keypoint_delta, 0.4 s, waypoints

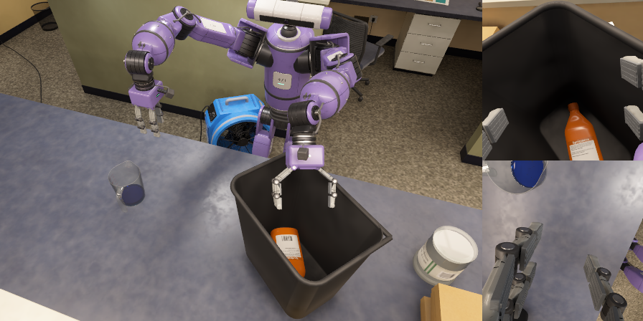R -311 803 922, 0 100 0, 33 0 94, 60. L 166 744 518, 0 67 -74, -100 0 0, 128. Camera 1124, 0 73 68, 100 0 0

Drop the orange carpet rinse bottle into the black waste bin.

R500500500 L500460513
